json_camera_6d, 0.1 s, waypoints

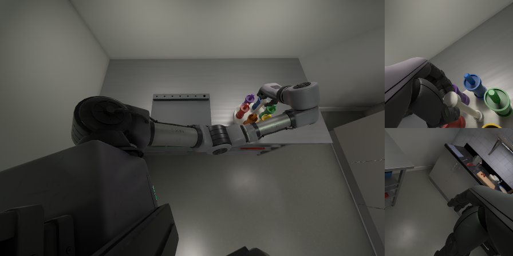R 444 418 253, 0 36 93, 93 -34 13, 96, tips 15 -12 123, 26 105 124, 5 106 125, -16 106 122, -40 102 103. L 354 -132 642, 0 36 93, 15 92 -36, 25, tips 15 -26 124, 22 -66 125, 5 -65 125, -11 -40 63, -27 -38 57. Base. Head 69 69. Camera 1613, 0 -36 -93
{"right": {"position": [0.444, 0.418, 0.253], "rotation": [-0.363, -0.868, 0.338, 0.932, -0.339, 0.132], "gripper": 0.096, "thumb": [0.015, -0.012, 0.123], "index": [0.026, 0.105, 0.124], "middle": [0.005, 0.106, 0.125], "ring": [-0.016, 0.106, 0.122], "little": [-0.040, 0.102, 0.103]}, "left": {"position": [0.354, -0.132, 0.642], "rotation": [0.988, -0.140, 0.058, 0.151, 0.921, -0.358], "gripper": 0.025, "thumb": [0.015, -0.026, 0.124], "index": [0.022, -0.066, 0.125], "middle": [0.005, -0.065, 0.125], "ring": [-0.011, -0.040, 0.063], "little": [-0.027, -0.038, 0.057]}, "base": [0.000, 0.000, 0.000], "head": [1.199, 1.199]}

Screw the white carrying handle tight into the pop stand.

{"right": {"position": [0.444, 0.418, 0.254], "rotation": [-0.363, -0.868, 0.338, 0.932, -0.339, 0.132], "gripper": 0.096, "thumb": [0.015, -0.012, 0.123], "index": [0.026, 0.105, 0.124], "middle": [0.005, 0.106, 0.125], "ring": [-0.016, 0.106, 0.122], "little": [-0.040, 0.102, 0.103]}, "left": {"position": [0.354, -0.132, 0.643], "rotation": [1.000, -0.005, 0.006, 0.007, 0.932, -0.362], "gripper": 0.010, "thumb": [0.017, -0.048, 0.117], "index": [0.021, -0.053, 0.121], "middle": [0.005, -0.054, 0.121], "ring": [-0.011, -0.040, 0.061], "little": [-0.027, -0.038, 0.055]}, "base": [0.000, 0.000, 0.000], "head": [1.189, 1.198]}
